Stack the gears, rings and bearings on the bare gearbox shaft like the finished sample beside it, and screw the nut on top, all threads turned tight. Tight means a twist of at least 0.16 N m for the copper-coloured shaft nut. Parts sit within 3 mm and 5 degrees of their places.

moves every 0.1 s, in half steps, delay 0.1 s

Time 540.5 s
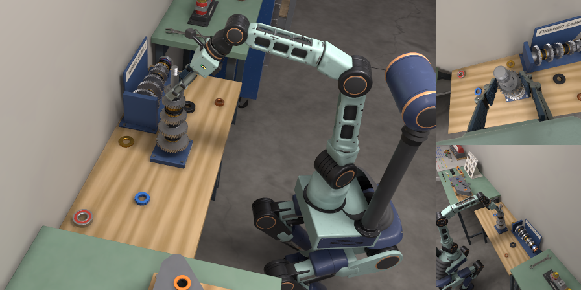C543 R486709540441581509516500599059e612673519

hold
R500504500500500500516
hold
hold
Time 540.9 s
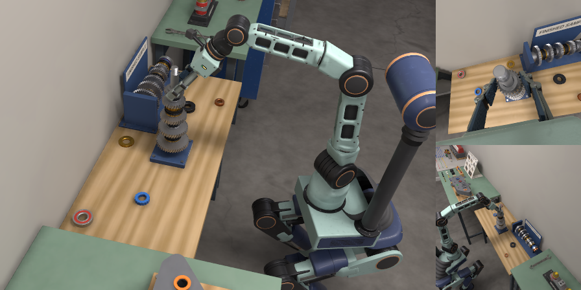C543 R486710540441580509516500599064e612673520

hold
R498498499
R491488500
R480476499
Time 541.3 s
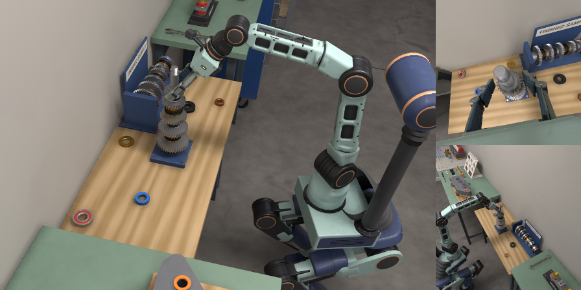C543 R486709540441580509515500599075e612673520

R461472497
R443470495500502500500e423516467
R423468494500506500500e398528462
R413470491500512500493
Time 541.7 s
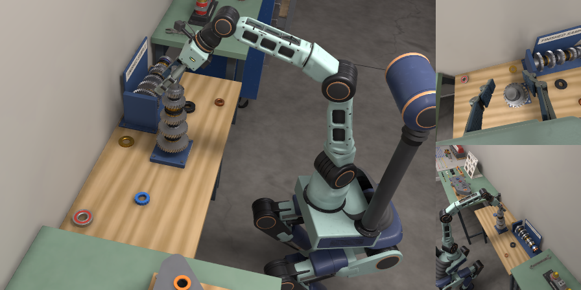C543 R476703539442581510517500599075e601675515

R411492500500524500500
R414514503501532503500
R431538505501536503500
R451552510501536503500
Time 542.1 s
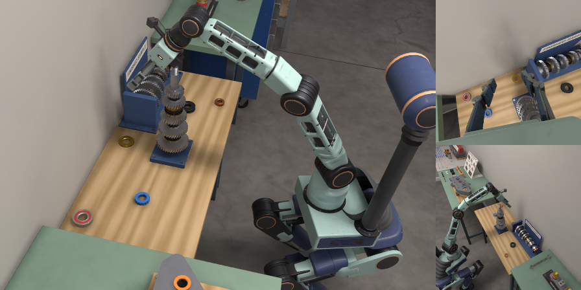C543 R458703539445581520535500594068e575686510

R463562511501538503500
R477562511500536500500
R482566509500536500500
R487568514500536500500
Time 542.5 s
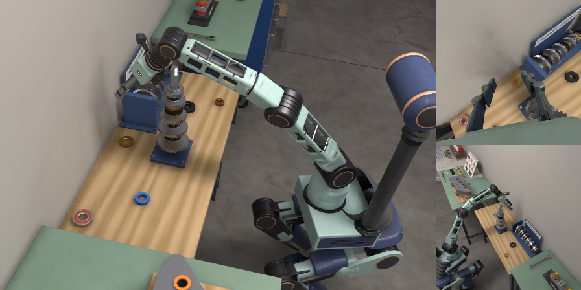C543 R450719542455581536563500578068e563696504

R490570511500536500500
R491576514500536500500
R491586514502534501500
R491592514502530501500
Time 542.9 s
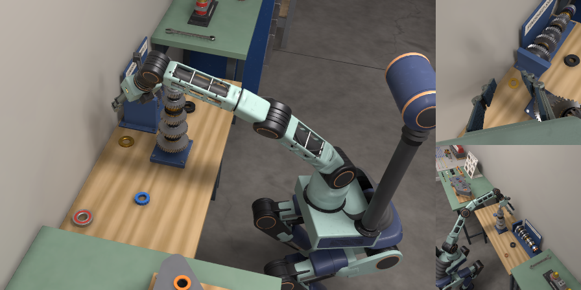C543 R448733544464581546579500561068e557702501

R489596513500520500500
R491590514e488522479
R495576511500502500500
R495564506
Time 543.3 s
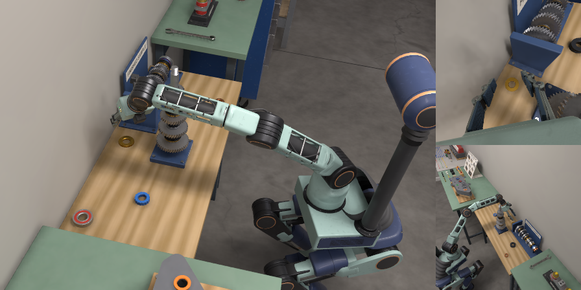C543 R446754547471581550586500550068e553709497

R497544507
R496530503
R498516499
hold
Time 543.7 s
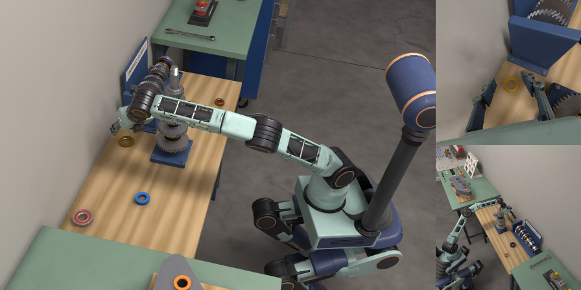C543 R446763548471581551587500550068e552711494

hold
hold
R500516500
R499534502
R499542502
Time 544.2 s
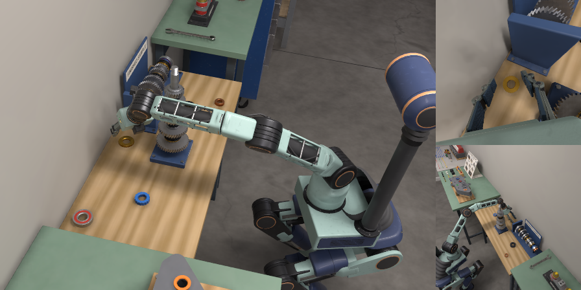C543 R446765548471581551586500550068e552711494

R502536501
R500526500
R500518500
R500510500
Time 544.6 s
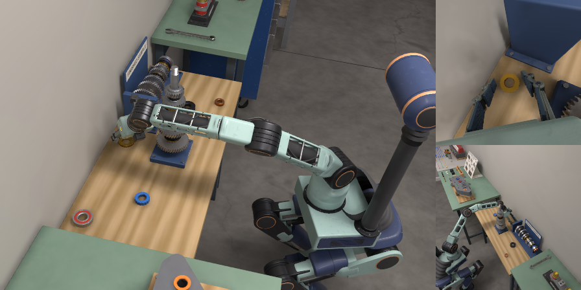C543 R446772548471581551586500550068e552712492

hold
hold
R500500500500500500474
hold
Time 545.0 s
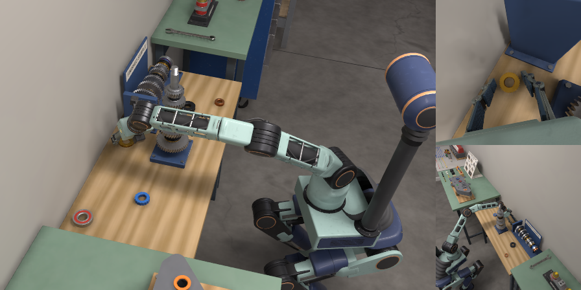C543 R446774548471581550586500550068e552713492

hold
hold
hold
hold
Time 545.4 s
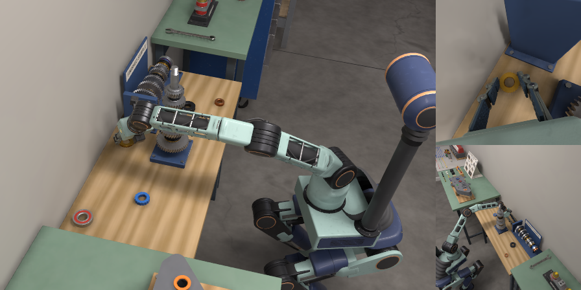C543 R446774548471581551586500550050e552713492

R500498500
R501488498
R503472499
R504454495
R507440490500498500500
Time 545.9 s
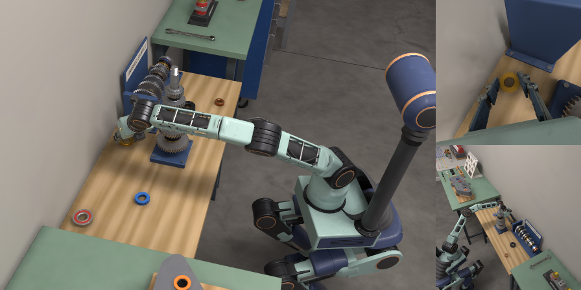C543 R446771548471581551586500550050e552712492

R511426481500496500500
R517414475500490500500
R520406467500484500500
R524406465500482500500
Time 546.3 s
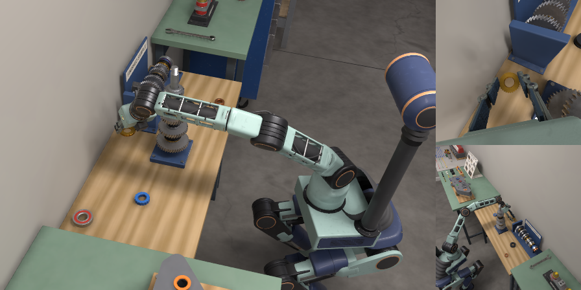C543 R448755544468581549584500554050e557706493

R525406461500478500500
R526406459500474500500
R527408458500472500500
R529408454500470500500e543462507
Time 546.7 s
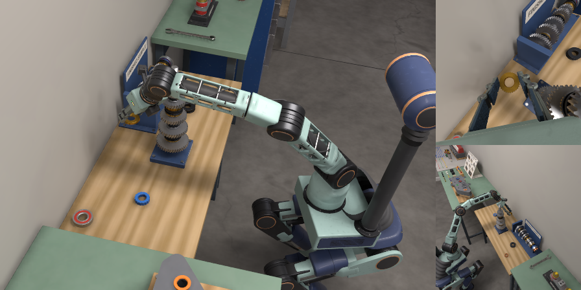C543 R453735536460581543574500567050e567696494

R529410454500470500500
R531408455498470499500
R532408460498470499500
R535408464500468500500
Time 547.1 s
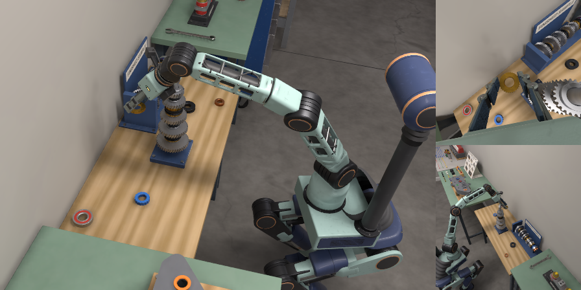C543 R460714526452581533557500582050e576688497

R540408473500470500500
R543410485500472500500
R550416506500472500500
R555428529500474500500
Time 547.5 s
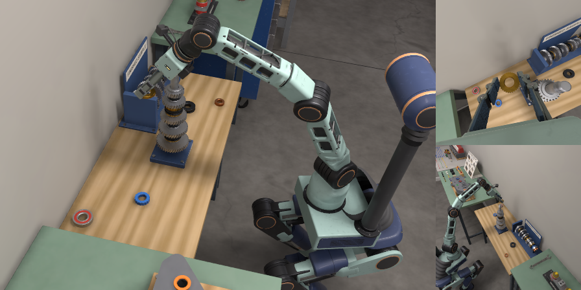C543 R469693520445581521536500593050e582683502

R554448553500478500500
R548472567498482499500
R539488567498488499500
R534492559500492500500
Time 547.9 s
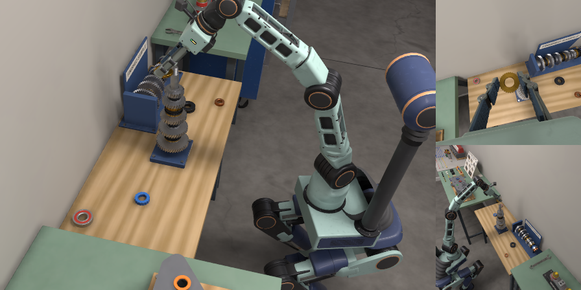C543 R480682530442581511519500598050e590679511

R525500541
R516504527
R507504512501500498500
hold
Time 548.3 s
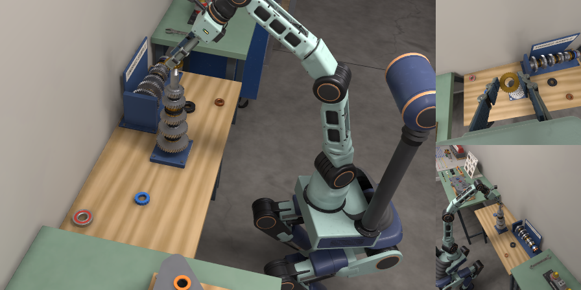C543 R486681540442581509516500599050e596676515

hold
hold
R500508500
R500516500
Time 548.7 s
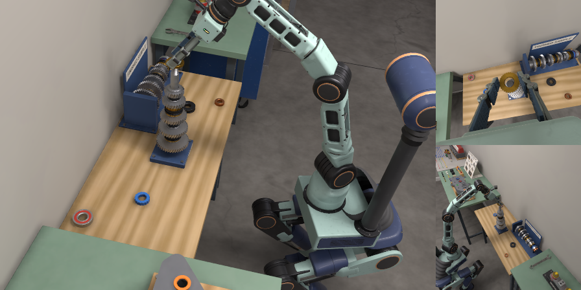C543 R486682540442581509515500599050e596676515

R500522500
R500524500
R501524498
R503522499
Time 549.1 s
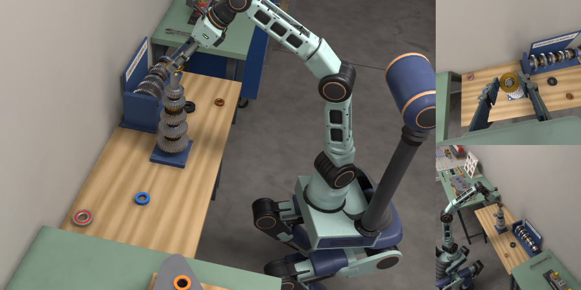C543 R486686540442581509516500599050e600675515

R501524498
R500524500
R500530500
R500534500
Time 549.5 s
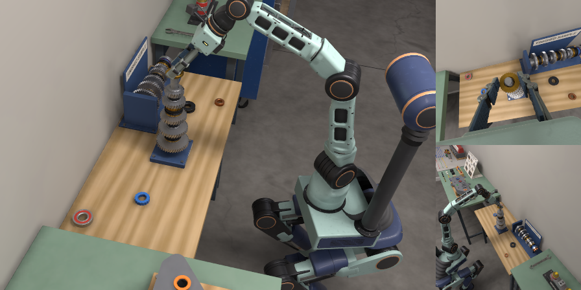C543 R486691540442581509516500599050e604674516

R500538500
R500540500
R500532500
R500524500
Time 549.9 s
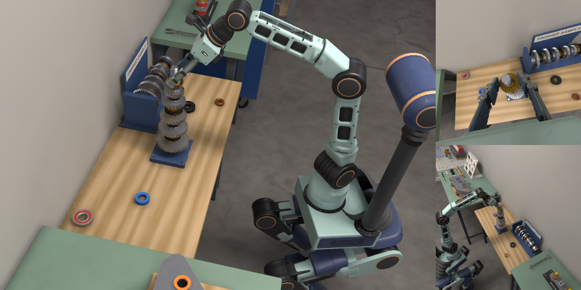C543 R486700540442581509516500599050e608674518

hold
R500504500
R500504500
hold
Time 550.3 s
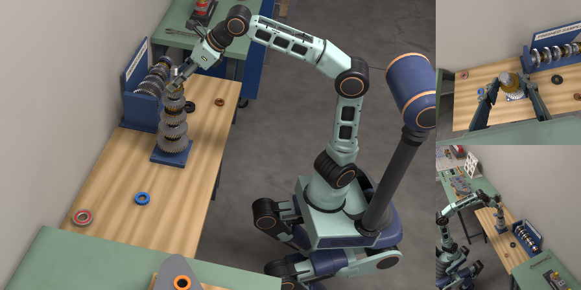C543 R486702540442581509516500599050e610673518

R500504500500500500516
hold
hold
hold
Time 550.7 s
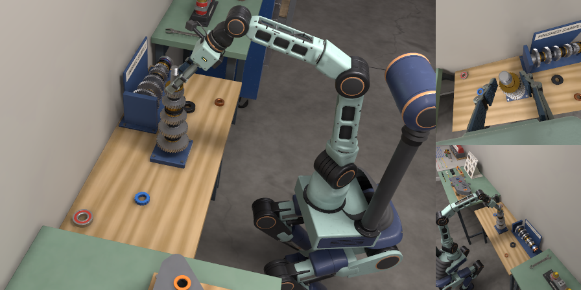C543 R486703540441581509516500599066e610673518

R502498501500500500509
R513490502
R527482504
R547490509
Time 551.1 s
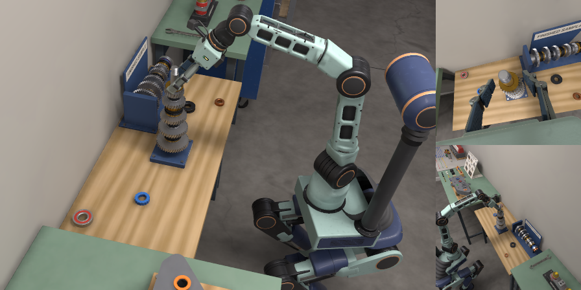C543 R489701540441581509516500599075e612673520

R561506516
R571526528500504500500e580502554
R573546537498510499500
R554562553498514499500
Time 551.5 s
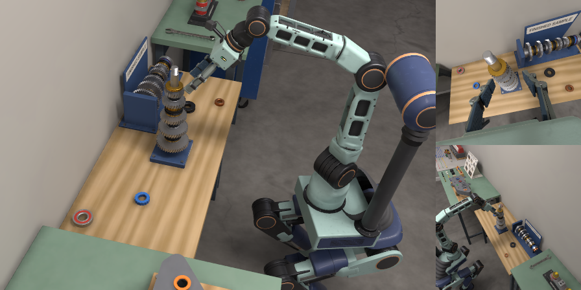C543 R502704545441580511518500598075e625673527

R533572565501518498500
R512576572501522498500
R499572575501524498500
R490574577501526498500
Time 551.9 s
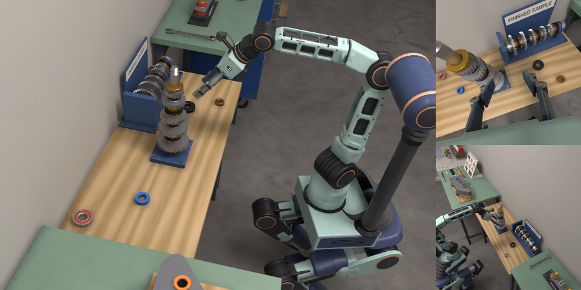C543 R508720559443580519532500595075e634674532

R485572577500528500500
R481570577500528500500
R477570580500528500500
R473570578500526500500
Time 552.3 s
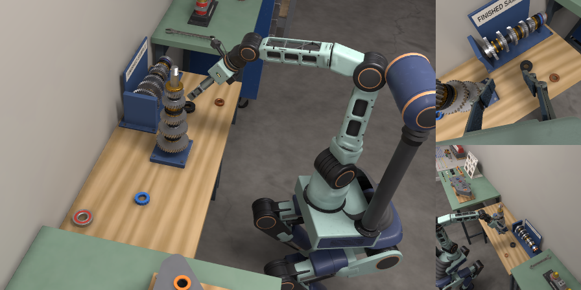C543 R504738578450581531553500585075e620673525

R474568576502524501500
R476568573502522501500
R478564569502518501500
R479558558502514501500
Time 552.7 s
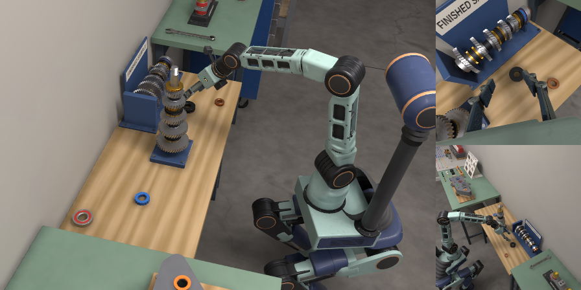C543 R499753595456581539566500575075e600675519

R484546543500508500500
R488536530500504500500
R493528519
R497514507
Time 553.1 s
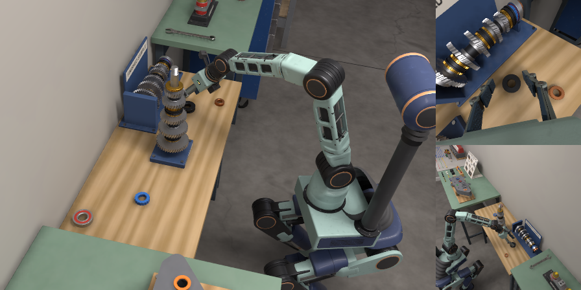C543 R496762602457581540569500572075e590678520

hold
hold
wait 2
R501518498
R501536498
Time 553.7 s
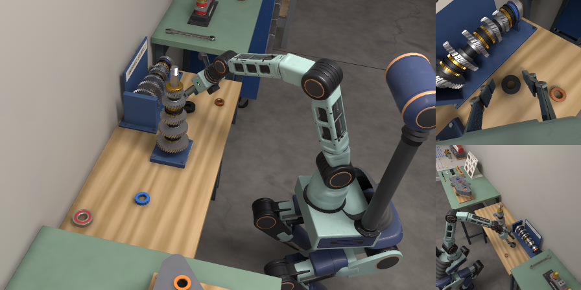C543 R496762602457581540569500572075e590678520

R500542500
R500536500
R500528500
R500516500
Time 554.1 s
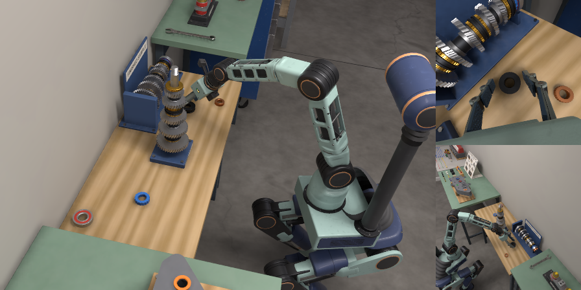C543 R496771602457581540569500572075e587679521

R500508500
hold
R500500500
R502500501500500500474
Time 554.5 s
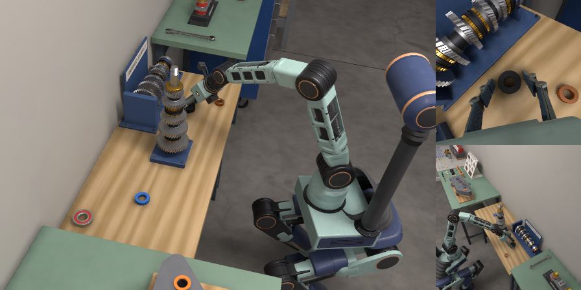C543 R496773602457581540569500572075e586680521

hold
R500500500
hold
hold
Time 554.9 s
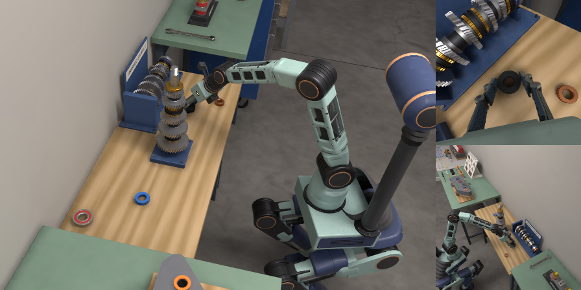C543 R496773602457581540569500572058e586680521

hold
R498498499
R499488497
R501474494
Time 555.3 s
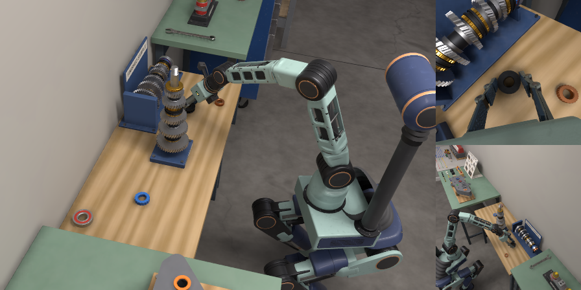C543 R496773602457581540569500573058e586680521

R502456487502498501500
R501444480502494501500
R500428473500490500500
R500418467500486500500
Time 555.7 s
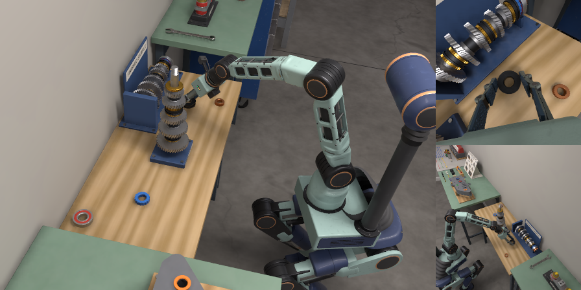C543 R496762599456581540567500575058e592678520

R502410463500484500500
R501404461500482500500
R500404458500478500500
R498404457500476500500
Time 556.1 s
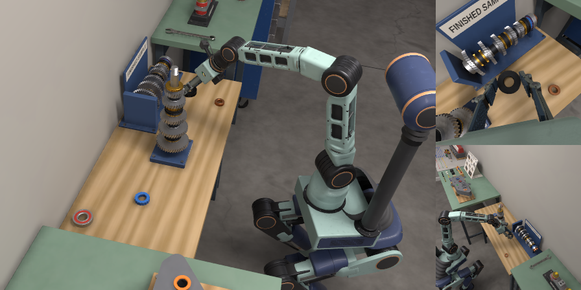C543 R496740589451581533554499584058e606674521

R500404458499476502500
R500406458499476502500
R499406455500476500500
R498406454500476500500
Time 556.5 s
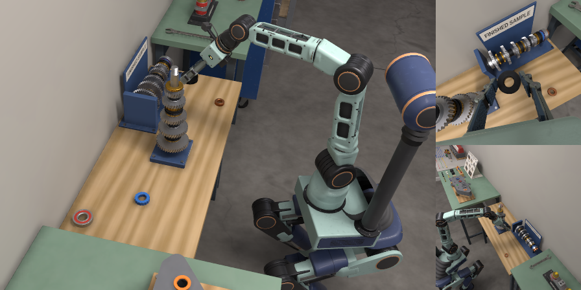C543 R497721581446581524541500591058e612673522

R498406454500478500500
R497406452499478502500
R493410446499480502500
R492410443500482500500
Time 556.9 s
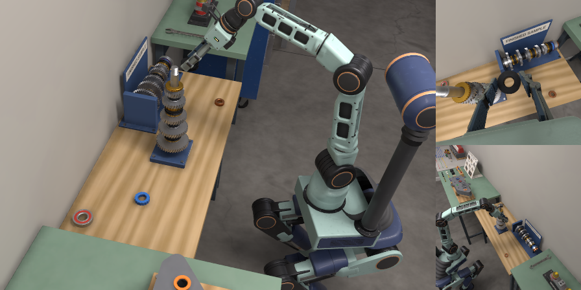C543 R496701570443581515525500597058e611673522

R487416438500486500500
R484426437500490500500
R477440427
R470462424
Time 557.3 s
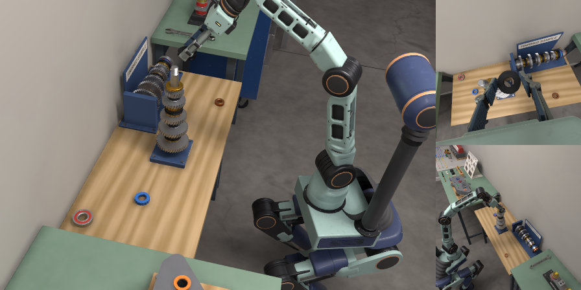C543 R494684557442581510516499599058e603674520

R469484432
R472494442e482506478
R480502459e491502482
R487504472e498502490
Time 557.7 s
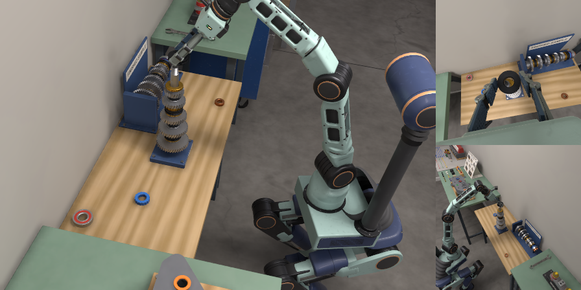C543 R488681542442581510516499599058e597676516

R494502488e502502496
R500500496e503500499
Re503500499
hold
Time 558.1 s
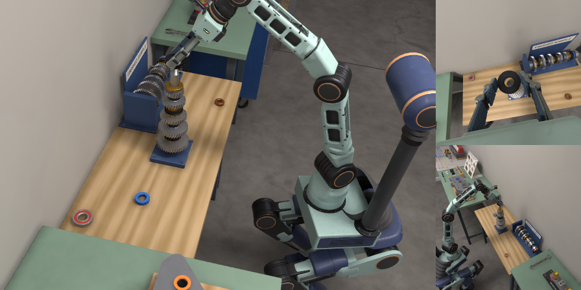C543 R486681540442581509515500599058e596676515

hold
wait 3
R501498503
hold
hold
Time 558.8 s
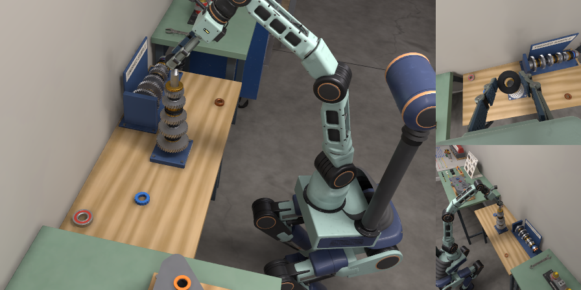C543 R486681540442581509515500599058e596676515

hold
R501508498
R501518498
R503522499
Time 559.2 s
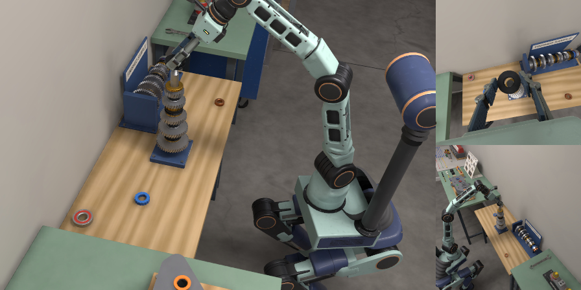C543 R486683540442581509515500599058e597676515

R501524498
R500522500
R500522500
R502522501
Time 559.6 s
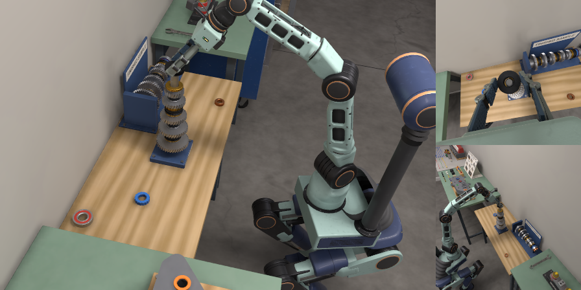C543 R486688540442581509515500599058e601675515

R503522499
R501526498
R500528500
R502532501
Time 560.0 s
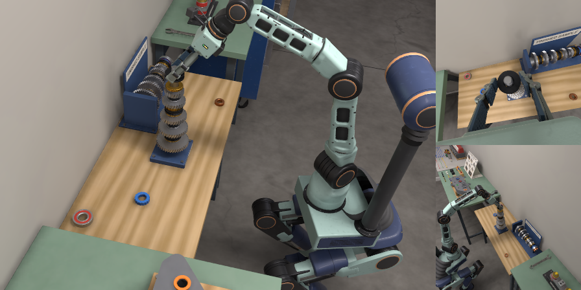C543 R486694540442581509516500599058e605674517

R502530501
R500524500
R500518500
hold
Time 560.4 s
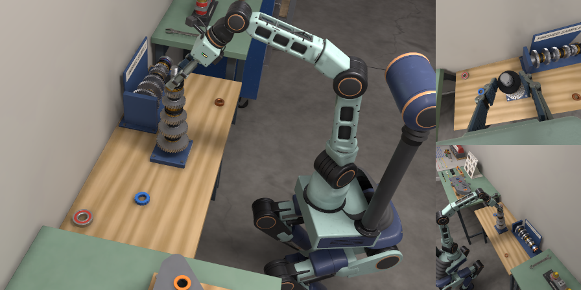C543 R486700540442581509515500599058e608673518

hold
R500504500500500500500
hold
hold
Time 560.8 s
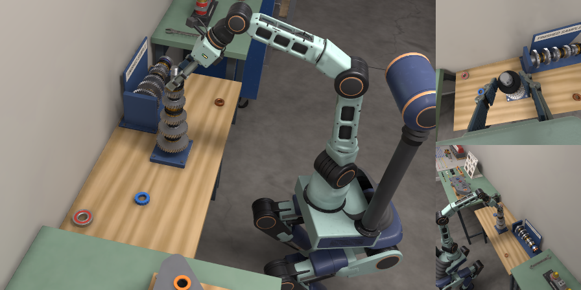C543 R486700540441580509516500599058e609673518

R500504500500500500515
hold
hold
hold
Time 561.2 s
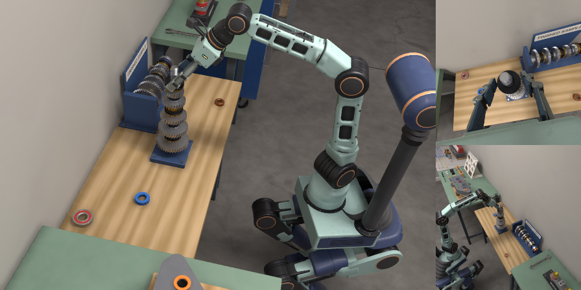C543 R486701540441580509516500599071e610673518

R503498499
R510486498
R520474496
R536470486
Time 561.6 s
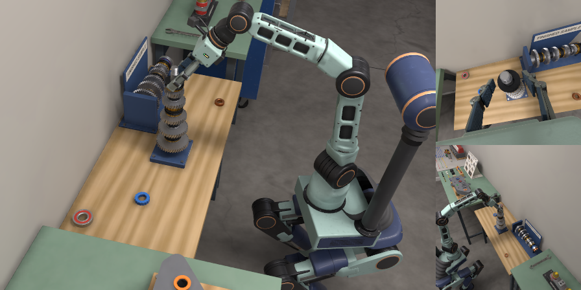C543 R488699540441580509516500599073e610673519

R546478473
R551504458
R548534446
R538558439500498500500
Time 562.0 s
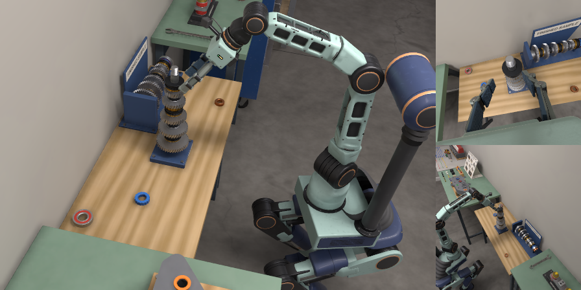C543 R498697532441580510516500599073e620672523

R526566441500496500500e536506531
R512544461499496497500e515504525
R503514488e499502515
Re495502511
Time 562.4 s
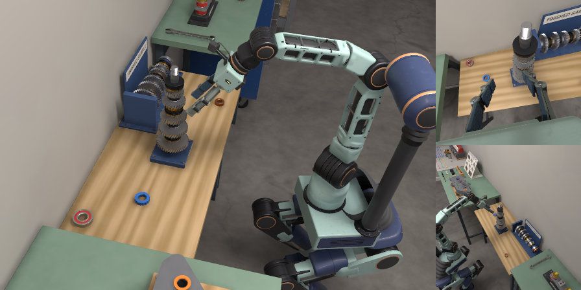C543 R503707522441580508514500599073e628673530

R498506495500498500487
R492536472500494500500
R482566449500490500500
R470576441500486500500
